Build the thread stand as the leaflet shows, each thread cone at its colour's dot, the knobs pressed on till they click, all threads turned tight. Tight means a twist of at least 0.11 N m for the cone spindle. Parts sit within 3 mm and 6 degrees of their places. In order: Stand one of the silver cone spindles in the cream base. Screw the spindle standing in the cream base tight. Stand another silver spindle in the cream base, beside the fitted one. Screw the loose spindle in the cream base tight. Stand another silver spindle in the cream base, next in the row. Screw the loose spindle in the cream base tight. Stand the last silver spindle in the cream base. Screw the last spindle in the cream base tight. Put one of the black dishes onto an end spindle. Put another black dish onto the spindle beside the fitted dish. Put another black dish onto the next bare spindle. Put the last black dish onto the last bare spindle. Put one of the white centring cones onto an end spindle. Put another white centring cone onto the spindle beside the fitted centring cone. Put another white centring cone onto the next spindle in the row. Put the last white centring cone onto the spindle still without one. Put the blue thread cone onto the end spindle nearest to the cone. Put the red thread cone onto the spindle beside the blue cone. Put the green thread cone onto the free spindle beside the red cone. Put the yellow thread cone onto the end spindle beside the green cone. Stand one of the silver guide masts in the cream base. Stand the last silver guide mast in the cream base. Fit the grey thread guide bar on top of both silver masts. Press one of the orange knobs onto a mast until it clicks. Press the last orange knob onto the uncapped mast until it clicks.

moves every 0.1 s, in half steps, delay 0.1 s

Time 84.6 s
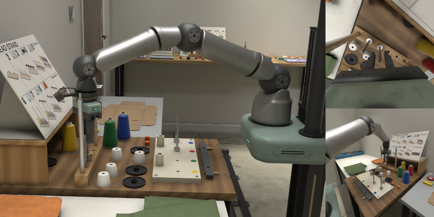C514 R441606555500600500441500581026e520526593

hold
hold
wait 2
R502480500500498500500
R508462502500490500500
R538460509500464500500
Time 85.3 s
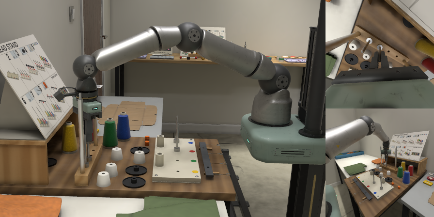C514 R441605555500600500440500580007e520525593

R568468515500436500500
R582474515500420500500
R582484515500410500500
R576490515500406498500
R572490515500406498500
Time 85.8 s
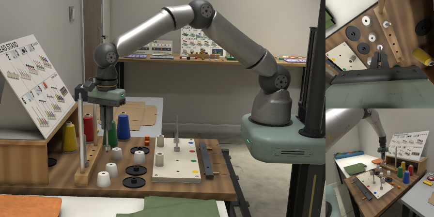C514 R458597558499600500405499531007e530505602

R566492513500406500500
R566494513500408500500
R564496513502408500500
R562498513502406500500
R564498513500406498500
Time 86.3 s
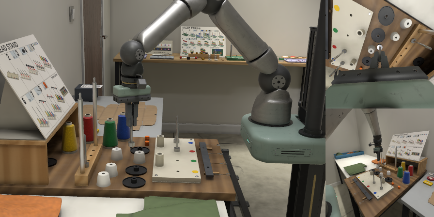C514 R477595562499600500417500445007e539494613

R566500513500406498500e521482544
R568502513500406500500
R570504515500406500500
R574506515500406498500
R576514515500408498500
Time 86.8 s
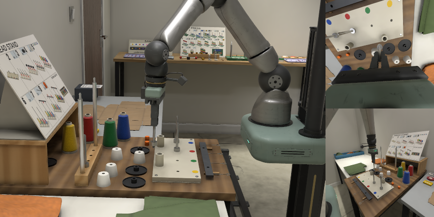C514 R496595566499600500493500400007e546488624

R574528515500418500500
R566540513500430500500
R538542509500458498500
R512536502500484498500
R502522500
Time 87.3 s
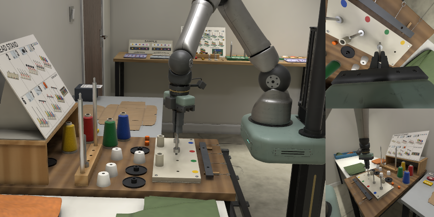C514 R513603569499600500558500419007e549487630

hold
hold
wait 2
R500502500
R500506500
R500508500
